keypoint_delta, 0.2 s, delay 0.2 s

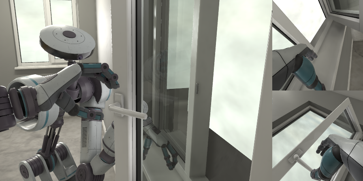R -82 181 593, 75 52 40, 34 -83 44, 64, tips 21 16 153, 30 100 155, 6 101 155. L 94 599 994, 0 100 0, -85 0 53, 119, tips 21 14 152, 30 -130 154, 6 -130 154. Camera 1602, 0 26 97, 100 0 0

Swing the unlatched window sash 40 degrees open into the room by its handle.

done
